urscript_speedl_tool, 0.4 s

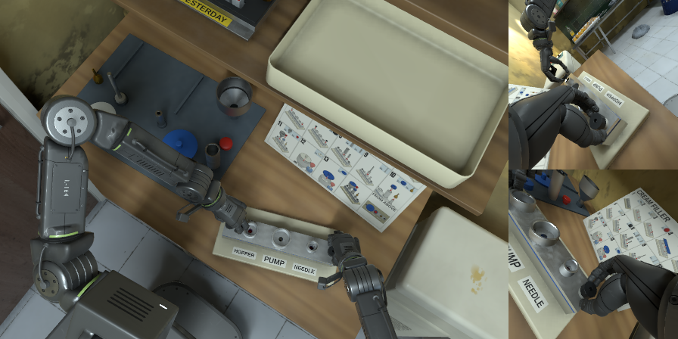R 257 1160 195, 0 100 -1, -5 1 100, 30, tips 13 18 104, 19 60 105, 5 60 105, -8 34 50, -18 34 46. L -5 1161 265, 0 100 1, -89 -1 46, 31, tips 13 -17 104, 20 -61 105, 5 -60 105, -8 -34 54, -18 -33 49. Base. Camera 1251, 5 94 33, 100 -5 0

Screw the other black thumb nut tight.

speedl(in_tool([-0.002, -0.001, 0.000, -0.01, 0.00, -0.51]), a=5) # right
rq_move(160) # right
set_thumb([0.000, 0.000, 0.000]) # right
set_index([0.000, 0.000, 0.000]) # right
set_middle([0.000, 0.000, 0.000]) # right
set_ring([0.000, 0.000, 0.004]) # right
set_little([-0.001, 0.000, 0.006]) # right
speedl(in_tool([0.002, -0.001, -0.002, -0.01, 0.01, -0.50]), a=5) # left
rq_move(155) # left
set_thumb([0.000, 0.000, 0.000]) # left
set_index([0.000, 0.000, 0.000]) # left
set_middle([0.000, 0.000, 0.000]) # left
set_ring([0.000, 0.000, 0.003]) # left
set_little([0.000, 0.000, 0.000]) # left
set_base([0.000, 0.000, 0.000])
